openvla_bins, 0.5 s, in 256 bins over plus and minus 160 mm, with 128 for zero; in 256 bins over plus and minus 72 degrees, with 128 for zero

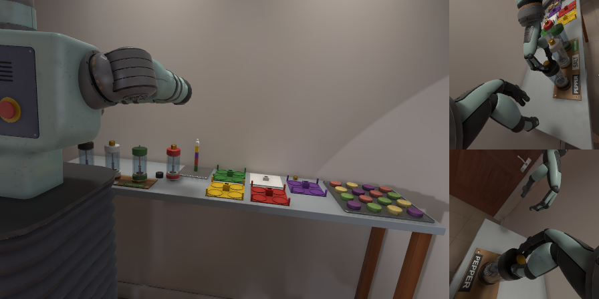R -545 -42 980, -8 97 24, -83 -20 53, 18, tips 13 21 105, 20 51 106, 6 54 105. L -685 -95 974, -8 97 24, -72 11 -69, 33, tips 13 -17 104, 20 -62 105, 6 -62 105. Base. Camera 1244, 8 -97 -24

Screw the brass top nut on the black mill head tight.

128 129 128 127 144 132 0 129 141 125 127 126 126 127 121 126 128 128 128 128 128 128 102 128 128 128 128 128 128 128 128 128 128 128 128
